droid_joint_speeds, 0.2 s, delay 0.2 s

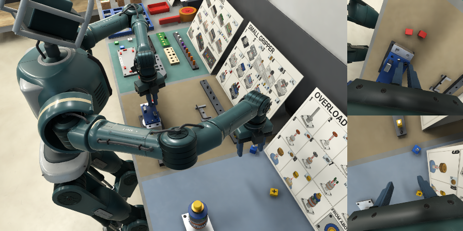R joints 98 39 -107 71 -81 80 -60, 568 -282 108, 0 -1 -100, 100 0 0, 63. L joints 89 33 -97 129 -96 84 -159, 311 81 90, 1 -1 -100, 96 27 0, 13. Torso joints 410. Base. Camera 201 -889 938, 14 71 -69, 96 -26 -7

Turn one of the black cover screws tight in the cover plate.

[0.01, 0.01, 0.00, 0.02, 0.00, 0.00, 0.01, 0.43, -0.09, 0.06, 0.11, 0.00, -0.03, 0.07, 2.02, 0.88, -0.001, 0.000, 0.000, 0.00]
